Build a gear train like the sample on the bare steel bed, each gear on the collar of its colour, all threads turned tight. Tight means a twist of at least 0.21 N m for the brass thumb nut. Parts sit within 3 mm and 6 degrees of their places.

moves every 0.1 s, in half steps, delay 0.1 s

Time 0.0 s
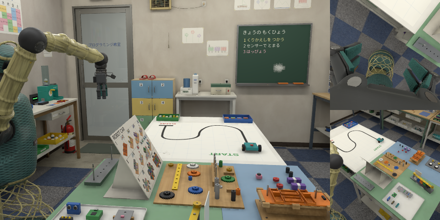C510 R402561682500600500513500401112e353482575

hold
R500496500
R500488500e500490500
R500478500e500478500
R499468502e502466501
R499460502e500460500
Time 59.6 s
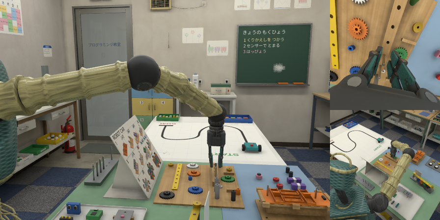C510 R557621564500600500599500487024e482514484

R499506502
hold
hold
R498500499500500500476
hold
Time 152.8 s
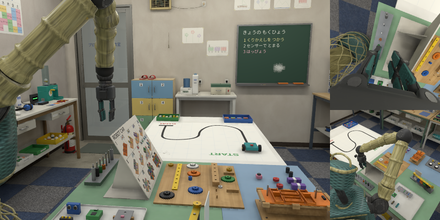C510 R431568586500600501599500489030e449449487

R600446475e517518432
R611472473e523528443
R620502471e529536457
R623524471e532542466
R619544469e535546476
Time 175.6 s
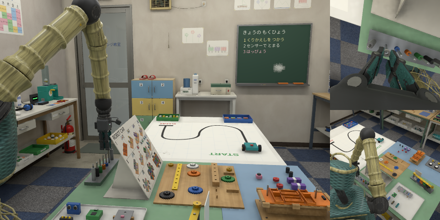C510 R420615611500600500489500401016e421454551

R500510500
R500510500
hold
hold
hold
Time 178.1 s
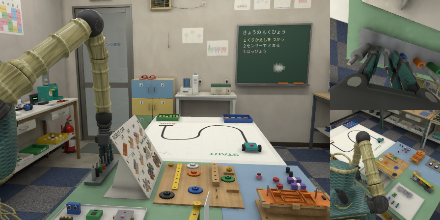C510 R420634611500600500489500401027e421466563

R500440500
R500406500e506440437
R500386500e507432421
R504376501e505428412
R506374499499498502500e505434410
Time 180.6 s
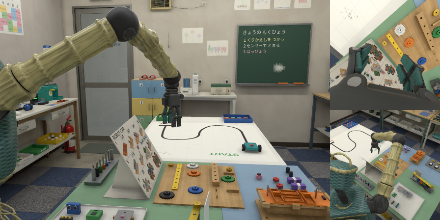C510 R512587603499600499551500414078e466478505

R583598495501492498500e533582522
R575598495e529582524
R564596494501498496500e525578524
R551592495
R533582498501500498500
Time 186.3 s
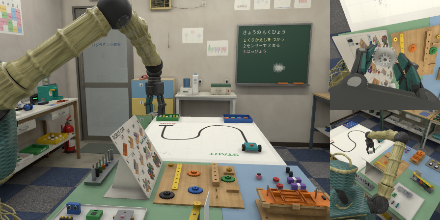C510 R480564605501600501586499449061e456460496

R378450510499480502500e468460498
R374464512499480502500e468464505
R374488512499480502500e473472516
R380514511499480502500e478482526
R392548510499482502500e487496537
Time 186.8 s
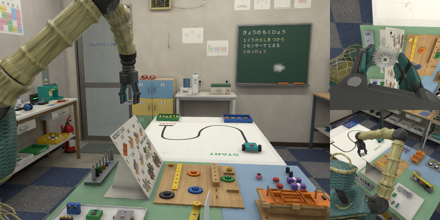C510 R447555608501600500594499466061e448451498

R408574508501482503500e495508547
R425594508501480503500e505520554
R442604505501482503500e510530557
R460606502502484501500e513536557
R473602501500484500500e513538552
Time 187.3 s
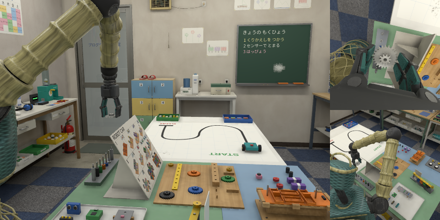C510 R427577610500600500598500482061e449456513

R481594499500490500500e510538550
R487586501e508534546
R492574502502498501500e507530540
R496568499e505528537
R498558499e503526531
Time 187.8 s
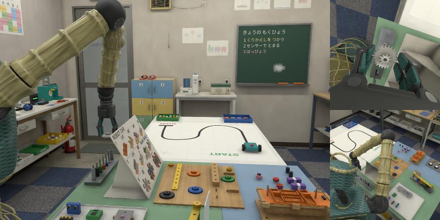C510 R423601610500600500599500488061e451465525

R500550500e503522528
R500540500501500498500e502518523
R498532499
R498522499
R500514500
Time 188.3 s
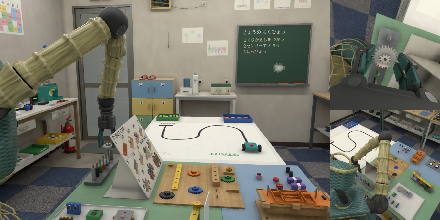C510 R423613610500600500599500488061e451470531

hold
R499502502
hold
hold
R500500500
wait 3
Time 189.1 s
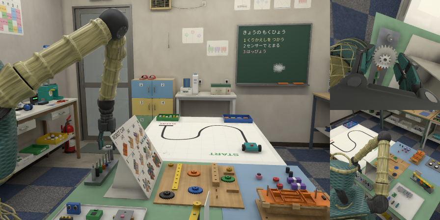C510 R423615610500600500599500488061e451470532

R500502500
R500506500
R500510500
R500510500
R500510500
R500512500
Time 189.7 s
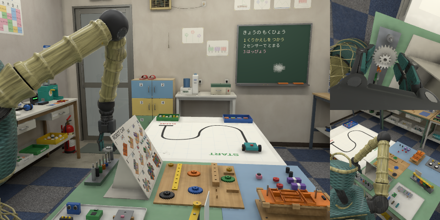C510 R423617610500600500599500488061e451471533

R500512500
R500512500
R500510500
R498510499e505510503
R498512499
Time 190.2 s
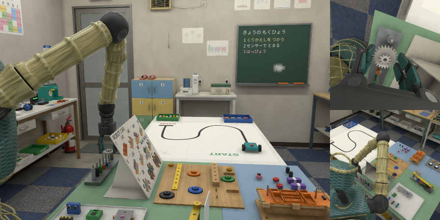C510 R424620610500600500599500488061e451473535

R500512500
R499510502
R499510502
R500512500
R498512499
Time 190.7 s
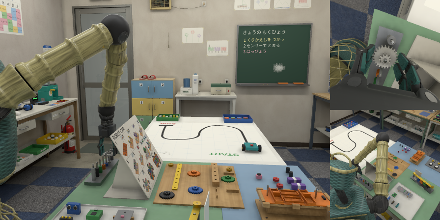C510 R424623610500600500599500488061e452475537

R498512499
R498510499
R500510500
R500510500
R500510500
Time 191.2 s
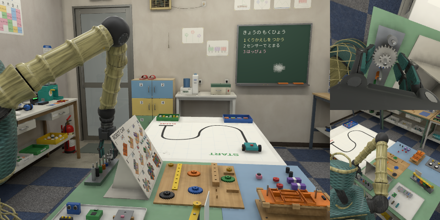C510 R423626610500600500599500488061e452476538

R500510500
R500512500
R500512500
R500510500
R500510500e505512503
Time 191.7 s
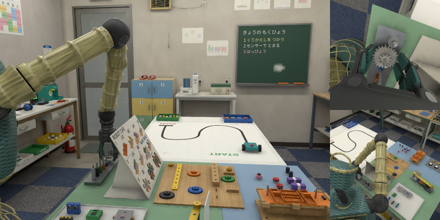C510 R423629610500600500599500488061e451478540

R500512500
R500512500
R500510500
R497506501
hold
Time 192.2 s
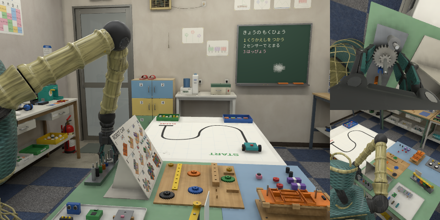C510 R423632610500600500599500488061e452480541

hold
R500500500
hold
hold
hold
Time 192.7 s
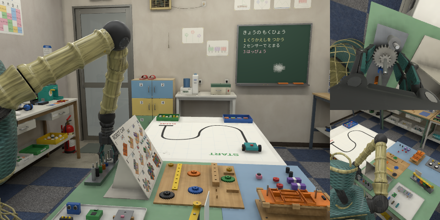C510 R423632610500600500599500488061e452480541

hold
R499500502500500500513
hold
hold
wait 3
R500474500
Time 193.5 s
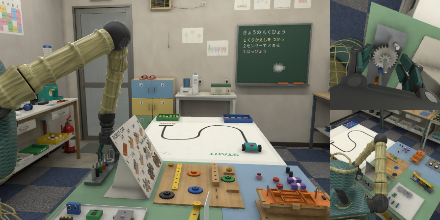C510 R423632610500600500599500488074e452480541

R500442500
R500408500e500452450
R498388499e503446435
R501376498e497440428
R503372499e494442429
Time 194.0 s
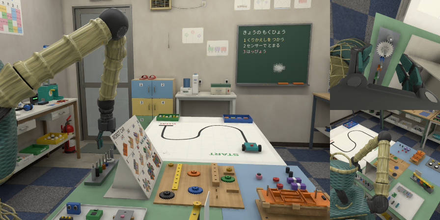C510 R424607610501600501599500488074e451467528

R506372494e495448425
R514374490497498501504e494452422
R523376484e497460418
R532378478499498502500e500466413
R548388467e504474407
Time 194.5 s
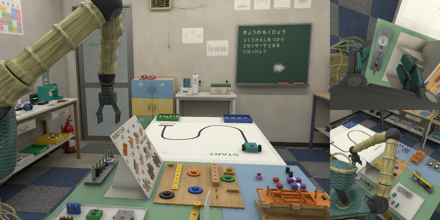C510 R428573607500600500599500490078e450454505

R562400457500498500500e508484405
R578422444498496499500e515496402
R591444435497496501500e518508404
R600470429497496501500e523520407
R604492427e525530411
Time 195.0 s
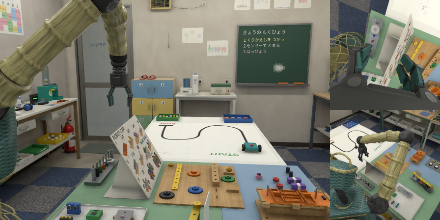C510 R447555593500600500600500492078e452453484

R606514427498498499500e527538420
R604528427498496499500e527542427
R601540428498496499500e527544434
R598550428498496499500e525546440
R596558432498496499500e524550446
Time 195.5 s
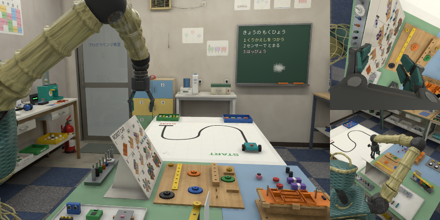C510 R474560574500600500600500496078e460463462

R593564432498496499500e522550452
R591568435e520550458
R587572438499496497500e520552463
R587578438e519552467
R584582438e519552472
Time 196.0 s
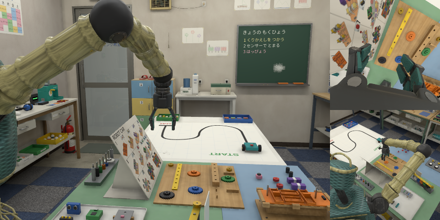C510 R499578556500600500600500500078e466477449

R580586440500498500500e520552477
R578588444e520552484
R574592446e518550491
R569594450499500497500e518550495
R559590455e517548499
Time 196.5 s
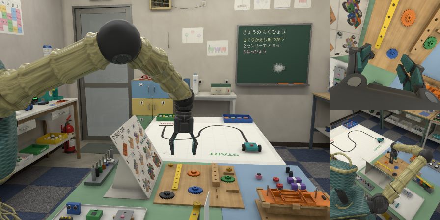C510 R520601541499600500600501501078e471491444

R549586463e517544504
R535580473e516540508
R524572482e514534512
R511560491e511528512
R502550497
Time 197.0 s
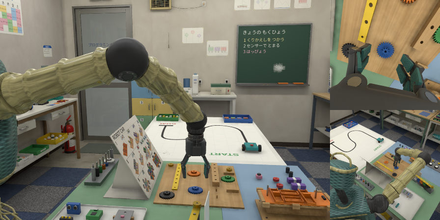C510 R531623534499600500600501501078e475503446

R498534499
R498522499
hold
R499502502
hold
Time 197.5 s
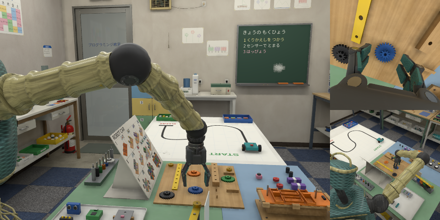C510 R531630533500600500600500501078e477506448

hold
hold
R499510502
R499522504
R499526504
R499522502
